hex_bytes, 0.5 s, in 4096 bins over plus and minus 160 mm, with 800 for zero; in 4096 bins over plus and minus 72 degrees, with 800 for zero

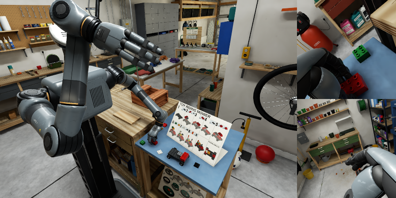R -12 79 434, 74 57 35, 42 1 -91, 96, tips 17 -13 122, 29 106 123, 6 107 125, -18 107 121. L -22 845 917, -1 100 1, 68 0 74, 26, tips 16 -24 123, 25 -66 125, 6 -67 124, -13 -40 61. Base. Camera 1687, -3 46 89, 100 7 0

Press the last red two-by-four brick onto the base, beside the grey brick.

8008008008008008000008008008008008008008008008008008008004337E852280980A7E0E158008008008008008008008008007FF7F37D6800800800
